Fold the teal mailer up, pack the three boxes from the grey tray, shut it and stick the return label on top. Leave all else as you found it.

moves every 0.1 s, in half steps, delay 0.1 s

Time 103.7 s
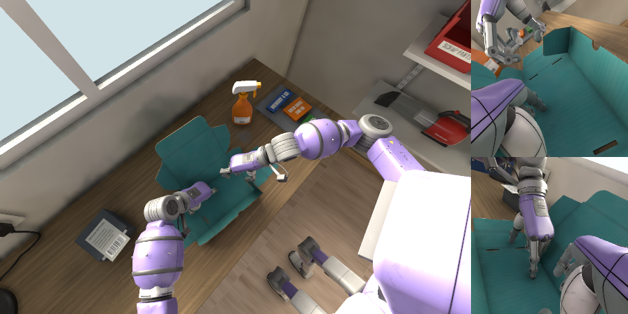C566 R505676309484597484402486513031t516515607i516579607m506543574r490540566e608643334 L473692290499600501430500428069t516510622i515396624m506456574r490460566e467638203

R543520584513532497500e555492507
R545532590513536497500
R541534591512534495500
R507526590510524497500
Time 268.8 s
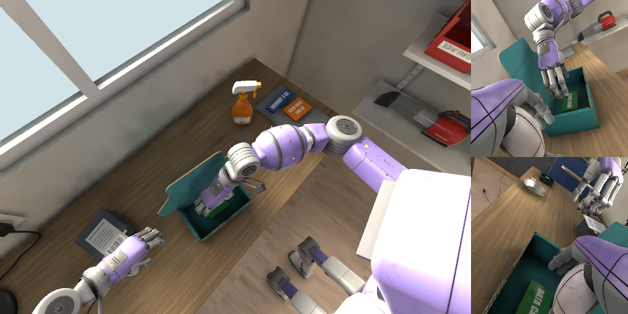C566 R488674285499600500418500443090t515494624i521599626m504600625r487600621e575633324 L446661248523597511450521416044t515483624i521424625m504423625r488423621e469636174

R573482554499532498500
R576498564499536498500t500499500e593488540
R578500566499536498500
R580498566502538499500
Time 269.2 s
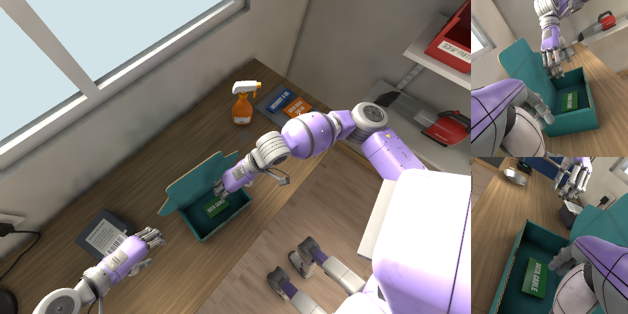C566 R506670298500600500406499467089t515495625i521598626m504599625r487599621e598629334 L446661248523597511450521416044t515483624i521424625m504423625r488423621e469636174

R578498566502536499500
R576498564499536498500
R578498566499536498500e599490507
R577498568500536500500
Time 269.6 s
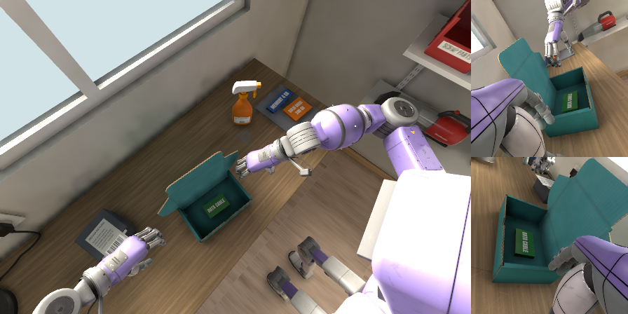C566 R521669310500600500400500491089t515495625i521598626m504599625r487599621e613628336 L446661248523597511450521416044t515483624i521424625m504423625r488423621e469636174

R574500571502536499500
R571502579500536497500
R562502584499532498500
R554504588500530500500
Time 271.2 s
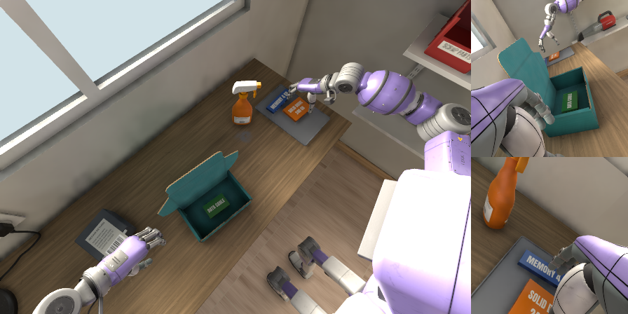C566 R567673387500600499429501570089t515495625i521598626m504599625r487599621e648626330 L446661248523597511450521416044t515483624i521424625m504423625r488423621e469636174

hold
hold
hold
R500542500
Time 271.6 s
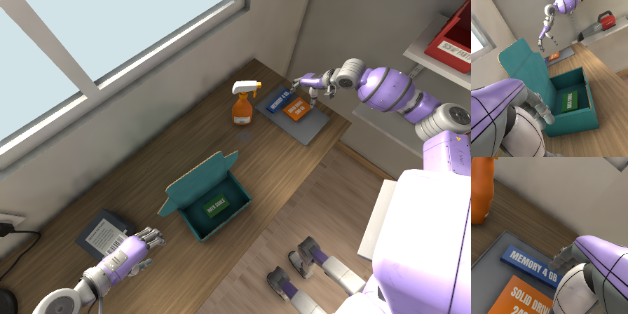C566 R569673391500600500432500573089t515495625i521598626m504599625r487599621e647627330 L446661248523597511450521416044t515483624i521424625m504423625r488423621e469636174

R500582497
R500584497500502500500
R500558500500502500500
R500530500
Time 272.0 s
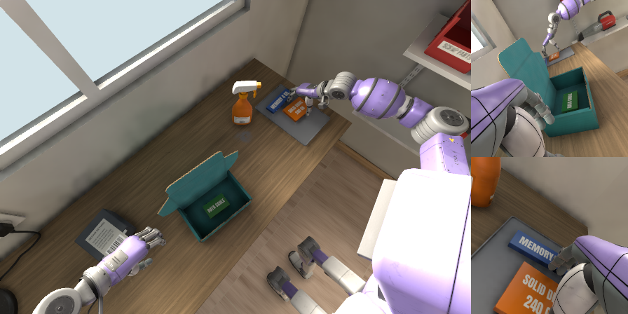C566 R569687391500600500432500574089t515495625i521598626m504599625r487599621e647631330 L446661248523597511450521416044t515483624i521424625m504423625r488423621e469636174

hold
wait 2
R500500500
Rt500502500i500498500m500497500r500496500
R500502500t500504500i500496500m500495500r500494500
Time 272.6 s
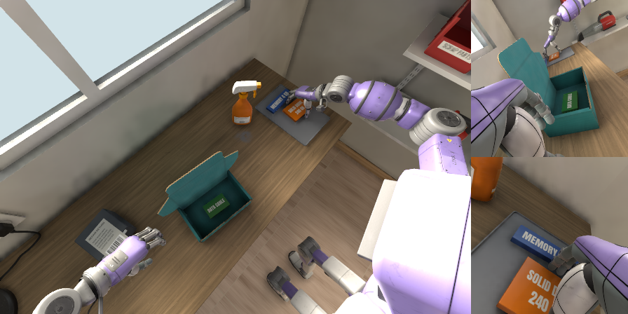C566 R569690391500600500432500574088t515496625i521598626m504599625r487598621e646632330 L446661248523597511450521416044t515483624i521424625m504423625r488423621e469636174

Ri500496500m500495500r500494500
R500504500t500503500i500496500m500495500r500494500
R500506500t500503500i500496500m500495500r500494500
Rt500503500i500496500m500495500r500499500
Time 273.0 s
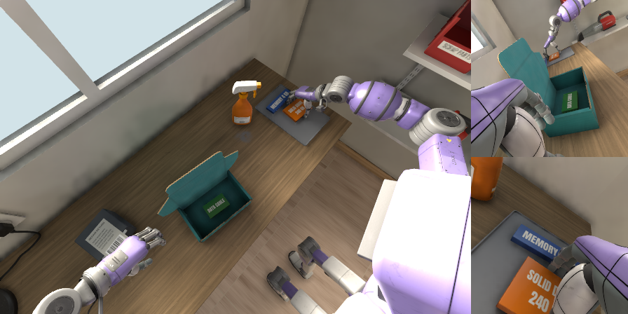C566 R569690391500600500432500574077t515500625i521592626m504592625r487591621e646632330 L446661248523597511450521416044t515483624i521424625m504423625r488423621e469636174

Rt500503500i500496500m500499500
Rt500502500i500499500r500498501
R500498500t500508501i500497501m500498500
R500484500t500513501i500494501m500496500
R499462498t500514501i500493501m500495500
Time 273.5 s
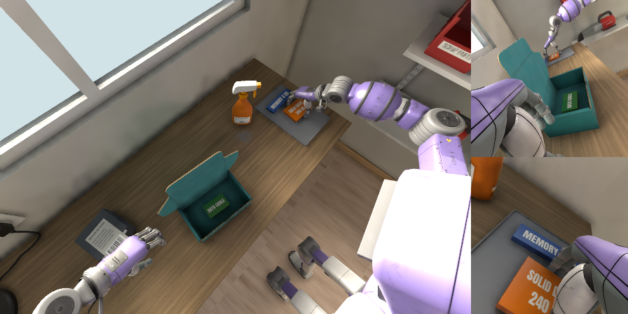C566 R569690391500600500432500574074t515502625i521591626m504591625r487591622e646632330 L446661248523597511450521416044t515483624i521424625m504423625r488423621e469636174

R498430494500498500500i500493500
R493412485500496500500e506470501
R481422458500488500500e507472499
R468446430500480500500e509478498
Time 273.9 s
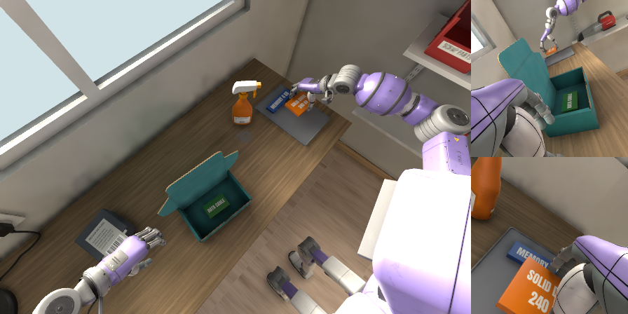C566 R567674386500600500430500571073t516503625i521590626m504591625r487590622e648627330 L446661248523597511450521416044t515483624i521424625m504423625r488423621e469636174

R460472411500476500500e510490497
R458490405499474498500
R457498404499474498500
R455498405500474500500
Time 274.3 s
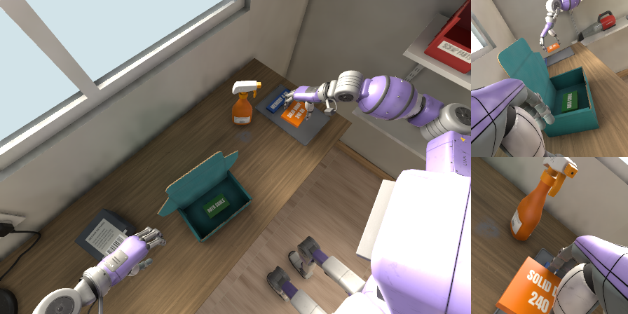C566 R559670369500600500419500558073t516503625i521590626m504591625r487590622e649626329 L446661248523597511450521416044t515483624i521424625m504423625r488423621e469636174

R456498406498474501500
R455498402498472501500
R457498404498472501500
R457498404499472498500e470496511
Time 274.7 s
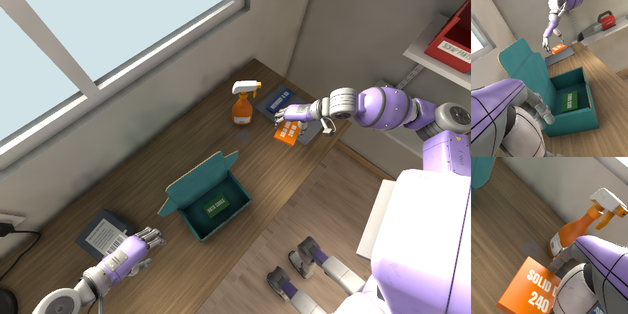C566 R548670346500600501408499539073t516503625i521590626m504591625r487590622e646627331 L446661248523597511450521416044t515483624i521424625m504423625r488423621e469636174

R455498405499472498500
R452496407500474500500
R445498408498470501500
R439498413498468501500
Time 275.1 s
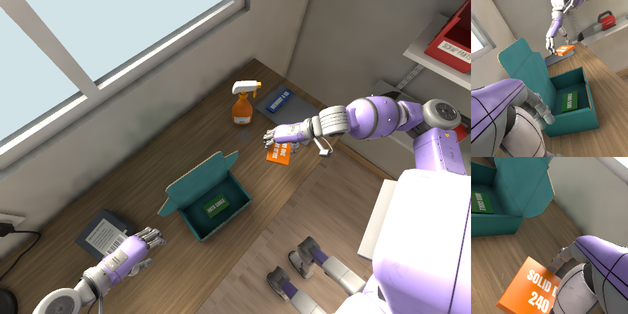C566 R538669326500600500402500519073t516503625i521590626m504591625r487590622e635627334 L446661248523597510450521416044t515483624i521424625m504423625r488423621e469636174

R433500418498466501500e419500512
R428500425500464500500
R424498433500464500500
R424500436500464500500t499512500
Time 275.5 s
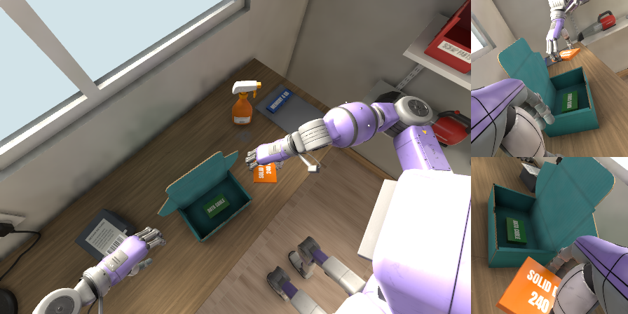C566 R524669312500600500400500496073t516503625i521590626m504591625r487590622e622627336 L446661248523597510450521416044t515483624i521424625m504423625r488423621e469636174

R424500436498464501500
R422500434498464501500e404500484
R424500436500464500500e407498478
R422500434501462502500e406502471
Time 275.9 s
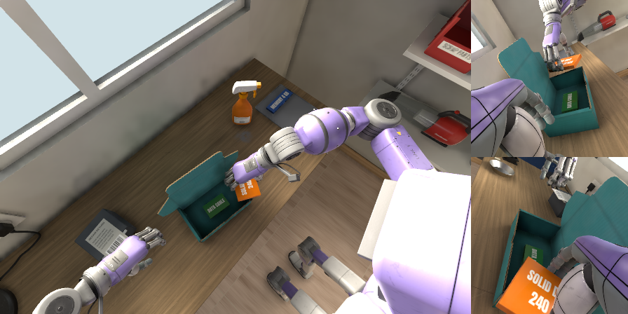C566 R507669298501600500405501469073t515503625i521590626m504591625r487590622e601628335 L446661248523597510450521416044t515483624i521424625m504423625r488423621e469636174

R424500436500464503500e408506464
R425506440498466501500e410510457
R436532460500472500500e430520459
R449562480501482502500
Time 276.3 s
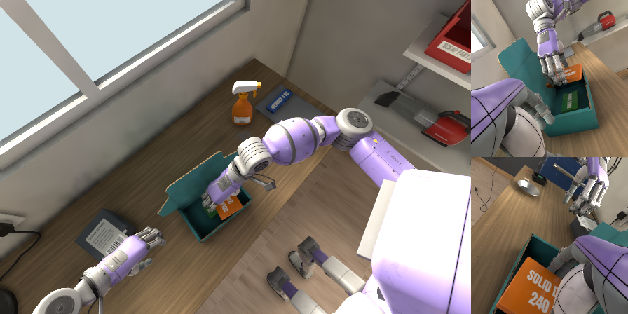C566 R491670285500600500417500445073t515503625i521590626m504591625r487590622e580629327 L446661248523597510450521416044t515483624i521424625m504423625r488423621e469636174

R473572496501492502500
R490566503
R498548504
R500532500498500501500
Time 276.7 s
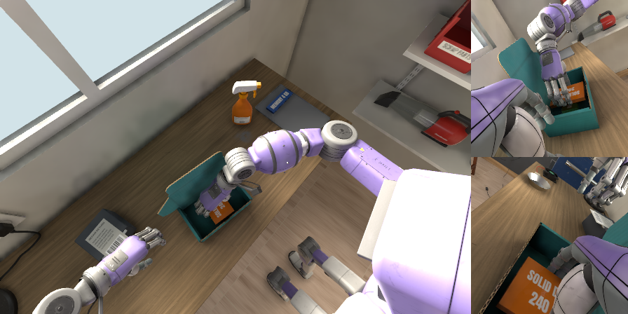C566 R485685284500600500420500440073t515503625i521590626m504591625r487590622e574637322 L446661248523597511450521416044t515483624i521424625m504423625r488423621e469636174

R500516500
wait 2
Rt500509500i500495500m500497500
Rt500503500i500498500m500499500r500499500
Rt500499500i500501500m500501500r500501500
Rt500499500i500501500m500502500r500502500
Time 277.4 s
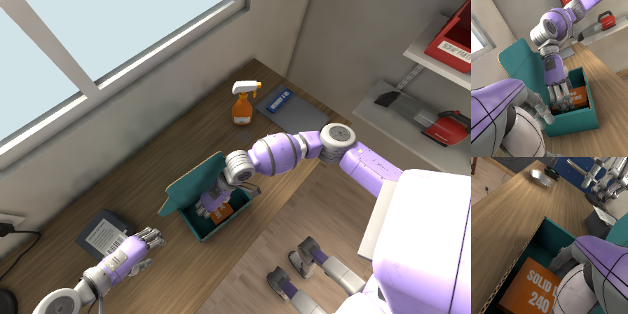C566 R485688284500600500420500440077t515500625i521592626m504592625r487592622e574640321 L446661248523597511450521416044t515483624i521424625m504423625r488423621e469636174

Rt500499500i500502500m500502500r500502500
Rt500498500i500502500m500502500r500503500
Rt500497500i500503500m500503500r500503500
Rt500498500i500503500m500504500r500504500
Ri500503500r500503500
Rt500499500
R500498500r500501500
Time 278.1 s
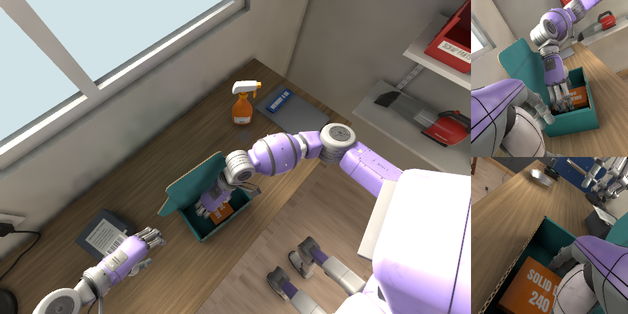C566 R485688284500600500420500440085t515497625i521597626m504597625r487597622e574640321 L446661248523597511450521416044t515483624i521424625m504423625r488423621e469636174

R500488500
R500474500
R500452500
R500442500e497462505
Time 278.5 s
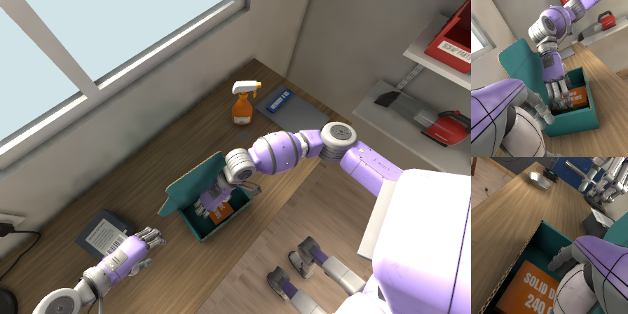C566 R485684284500600500420500440085t515497625i521597626m504597625r487597622e574638322 L446661248523597511450521416044t515483624i521424625m504423625r488423621e469636174

R500458500e495468504
Re498490501
R500500500
R500500500
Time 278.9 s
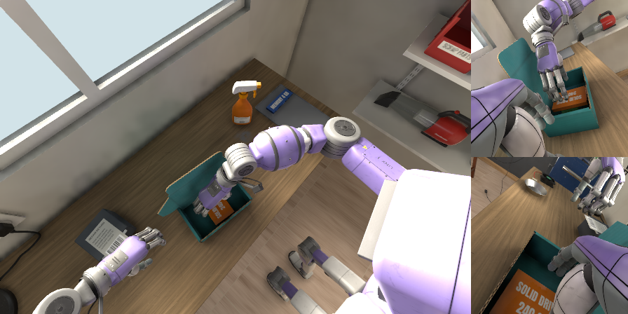C566 R485677284500600500420500440085t515497625i521597626m504597625r487597622e574633322 L446661248523597511450521416044t515483624i521424625m504423625r488423621e469636174

R506494501500502500500t500502500i500498500m500497500r500498500
R525474508500508500500t500508500i500492500m500492500r500493500
R549454522500516500500t500511500i500489500m500488500r500489500
R569464539500526500500t500511500i500489500m500488500r500489500
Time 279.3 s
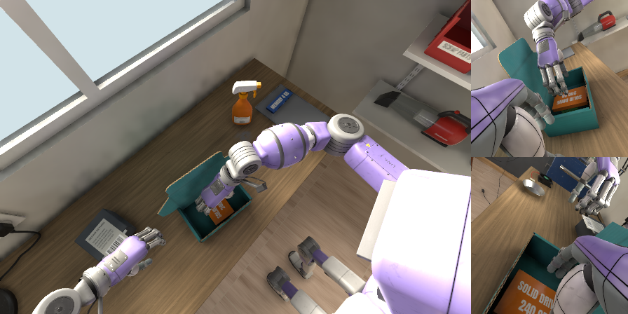C566 R491672286500600500416500445070t515504625i521589626m504589625r487590622e579631326 L446661248523597511450521416044t515483624i521424625m504423625r488423621e469636174

R578486557500534500500t500501500i500499500m500499500r500494500
R582498567500536500500t500506500i500497500m500499500r500495500
R583500569499536498500t500503500i500496500m500497500e605490533
R580500566500534497500i500496500e600488524
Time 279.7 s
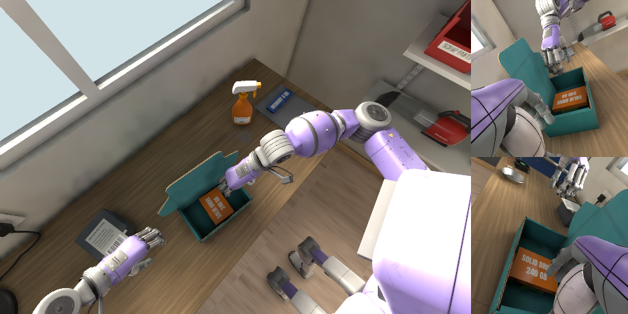C566 R506670297499600500406499465060t515510625i521584626m504585625r487583622e595629333 L446661248523597511450521416044t515483624i521424625m504423625r488423621e469636174

R580498566500534497500t500502500i500499500m500499500e595490515
R583498569499536498500t500508499i500496499m500498499e600496508
R581496570500536500500t500501500i500499500m500499500e597494501
R574500574502534499500e590494496
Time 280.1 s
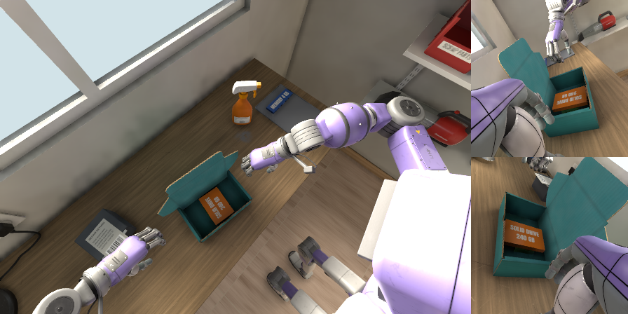C566 R524669312499600500400499491050t515515624i521580625m504581625r487582622e617628336 L446661248523597511450521416044t515483624i521424625m504423625r488423621e469636174

R566500580502534499500i500502500m500501500e583496491
R551502587499532498500e566496489
R541504596499528498500
R528506604500526500500
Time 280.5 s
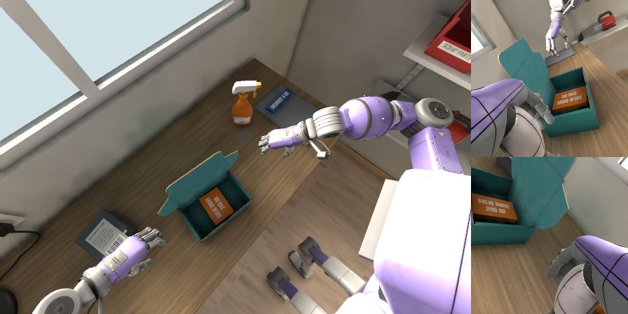C566 R537669329500600500401500516054t515513625i521581625m504582625r487582622e634627334 L446661248523597511450521416044t515483624i521424625m504423625r488423621e469636174

R520504603502524499500
R517504605502524499500
R516506604500524500500
R516508604500522500500
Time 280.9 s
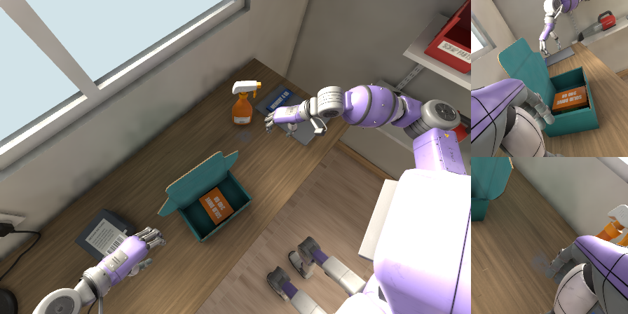C566 R542670352500600500406500534054t515513625i521581625m504582625r487582622e639627333 L446661248523597511450521416044t515483624i521424625m504423625r488423621e469636174

R516506604502522499500e490494503
R516504604503524500500
R516504604503524500500
R516506604500524500500
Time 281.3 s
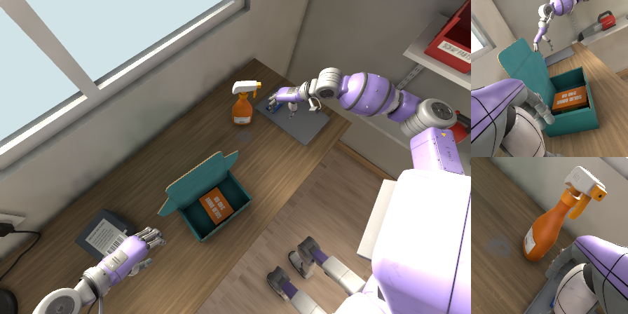C566 R546672374500600500413500549054t515513625i521581625m504582625r487582622e636627334 L446661248523597511450521416044t515483624i521424625m504423625r488423621e469636174

R516506604500524500500
R516506604503522500500
R513506598503522500500
R508504560
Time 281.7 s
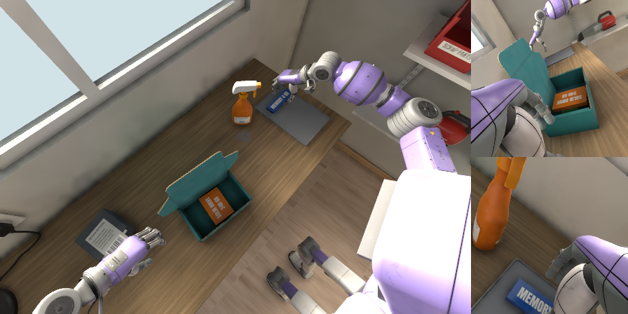C566 R550673399500600499424500565054t515513625i521581625m504582625r487582622e625628336 L446661248523597511450521416044t515483624i521424625m504423625r488423621e469636174

R502500522
hold
R500500500502502499500
hold
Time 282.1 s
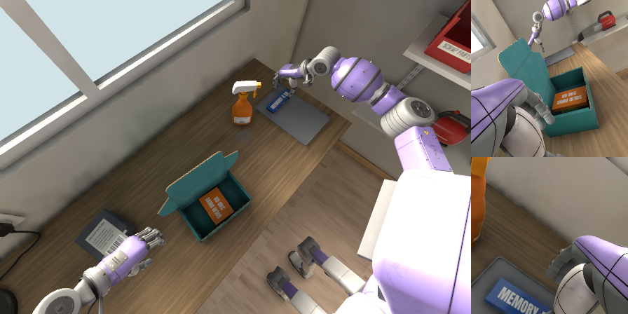C566 R551673402500600500425500566054t515513625i521581625m504582625r487582622e624628336 L446661248523597511450521416044t515483624i521424625m504423625r488423621e469636174

R497500500500500500500
hold
hold
R500542500
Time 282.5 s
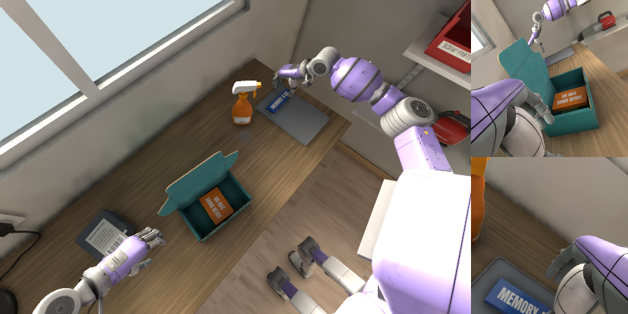C566 R550673402500600500425500567054t515513625i521581625m504582625r487582622e623628336 L446661248523597511450521416044t515483624i521424625m504423625r488423621e469636174

R500582500e496530498
R500584500e497526497
R500558500
R500530500
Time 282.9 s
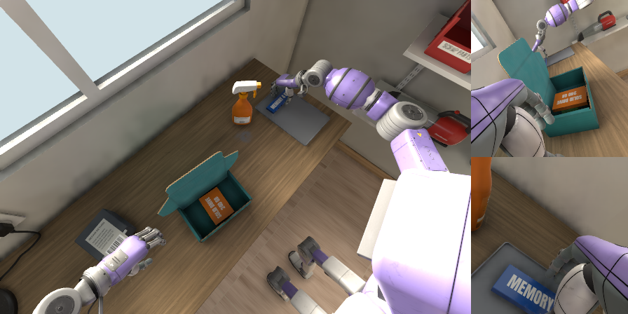C566 R550687402500600500425500567054t515513625i521581625m504582625r487582622e623632336 L446661248523597510450521416044t515483624i521424625m504423625r488423621e469636174

R500510500
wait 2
R500502500t500503500i500497500m500497500r500497500
Rt500505500i500495500m500495500r500495500
R500504500i500495500r500495500
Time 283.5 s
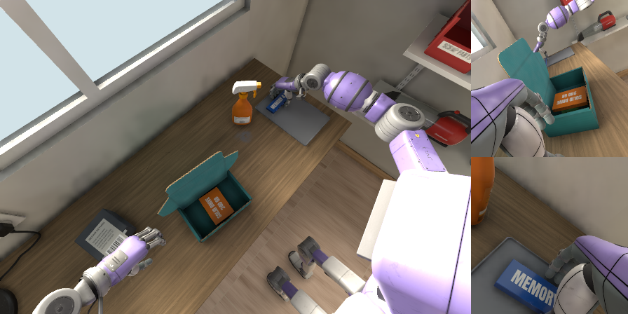C566 R550690402500600500425500567053t515513625i521581625m504581625r487581622e622634335 L446661248523597511450521416044t515483624i521424625m504423625r488423621e469636174

R500504500t500504500i500495500m500495500r500494500
R500504500t500504500i500495500m500495500r500494500
Rt500504500i500495500m500495500r500494500
Rt500500499i500495500m500495500r500499499
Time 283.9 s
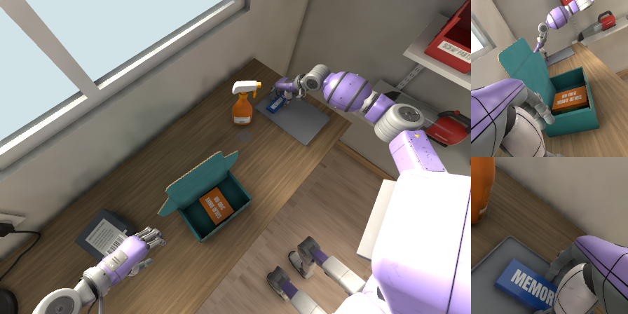C566 R550691402500600500425500567040t515519625i521574625m504574625r487573622e622634335 L446661248523597511450521416044t515483624i521424625m504423625r488423621e469636174

R500498500t500503499i500499500m501500500r500498499
R500484500t500510498i500498499m500500499
R499462498t501516497i500495499m500499499
R498432494t501515497i500493498m500497499
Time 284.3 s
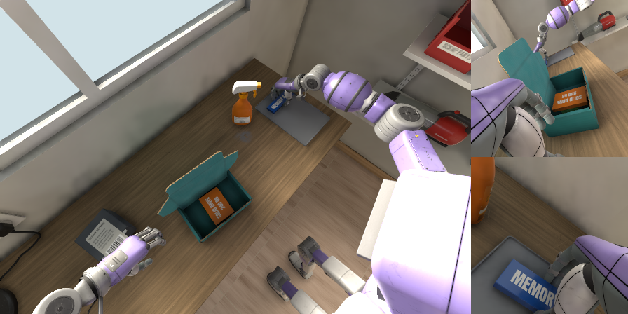C566 R550690402500600500425500567039t515519624i521573625m504573625r487572621e622634335 L446661248523597511450521416044t515483624i521424625m504423625r488423621e469636174

R496412483i500492499m500495499r500498500
R489420455t500513498
R480446426
R476474408500502500500r501497499
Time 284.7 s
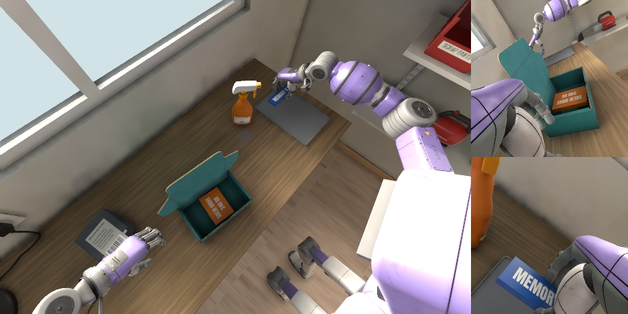C566 R549674397500600500425500567037t516521624i521573625m504573625r487571622e626628336 L446661248523597511450521416044t515483624i521424625m504423625r488423621e469636174

R474490402e526488497
R472498396500502500500e514488499
R470498398497502500500
R472500396497502500500i499492498r500499500
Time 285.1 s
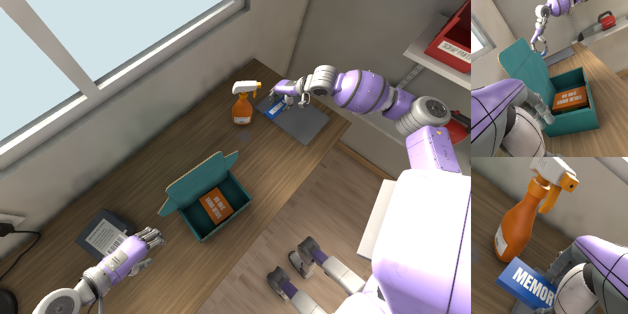C566 R542670374500600501427499568037t516521624i521573625m504573625r488570621e632625335 L446661248523597511450521416044t515483624i521424625m504423625r488423621e469636174

R471498399498502501500
R473498401500504500500
R472498396
R471498399499502498500e463496505
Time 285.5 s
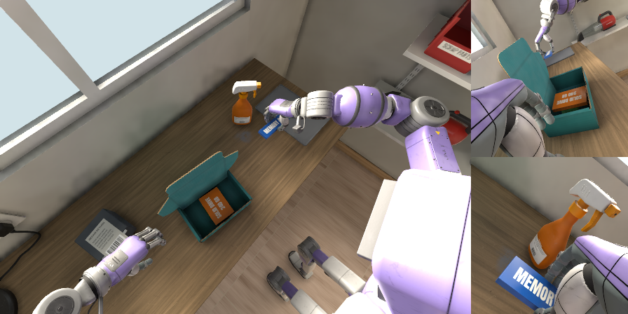C566 R537670355500600501428499569037t515521624i520573625m504573625r488570621e630626335 L446661248523597511450521416044t515483624i521424625m504423625r488423621e469636174

R470498398e455494506
R471498399497502500500e446496503
R470498401e439498501
R464498403500504500500e423498498
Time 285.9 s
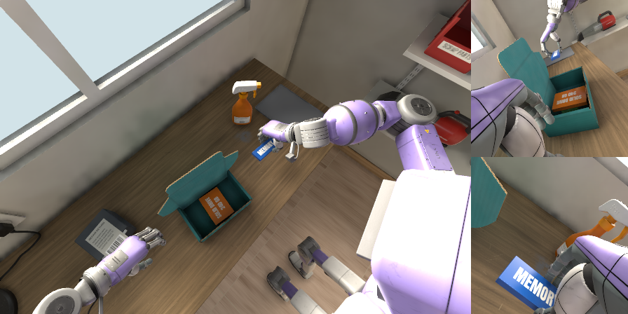C566 R530669332500600500429500571037t515521624i520572625m504573625r488570621e621625336 L446661248523597510450521416044t515483624i521424625m504423625r488423621e469636174

R457500404e408500493
R446500410499504498500e400500486
R438500419499504498500e396500477
R428500425500504500500e392500467
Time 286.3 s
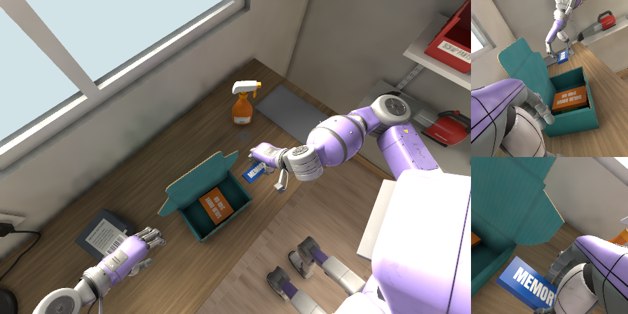C566 R519669310500600500431500573037t515521624i520572625m504573625r488570621e596625334 L446661248523597510450521416044t515483624i521424625m504423625r488423621e469636174

R423500432500506500500e397500460
R421500433500506500500e401498452
R418502433500504500500e404500444
R417502431500504503500e409500437
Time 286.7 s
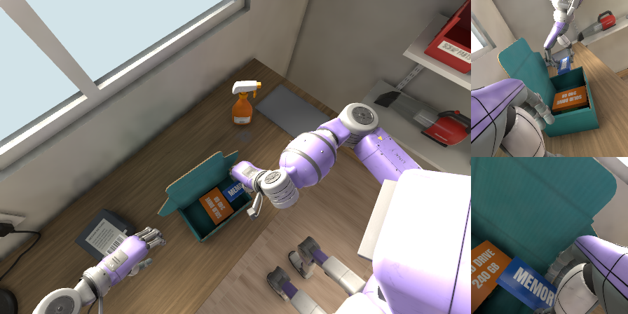C566 R504669297501600500434501575037t515521624i520572625m504573625r488570621e579625327 L446661248523597510450521416044t515483624i521424625m504423625r488423621e469636174

R422508437500506503500e421502436
R433532457
R449558480500502500500
R471560496
